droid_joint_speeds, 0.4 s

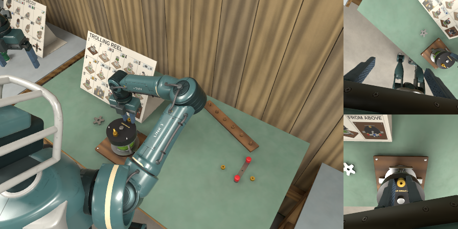R joints 118 31 -121 105 -70 71 79, 442 -130 145, 1 -1 -100, -27 -96 1, 25. L joints 147 33 -122 81 -46 102 -140, 438 208 415, 0 0 -100, 0 -100 0, 110. Torso joints 372. Base. Camera -223 -403 990, 64 9 -77, 11 -99 -3

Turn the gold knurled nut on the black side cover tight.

[0.00, 0.00, 0.00, 0.00, 0.00, 0.00, 0.00, 1.00, 0.00, 0.00, 0.00, 0.00, 0.00, 0.00, 0.00, 0.00, 0.000, 0.000, 0.000, 0.000]
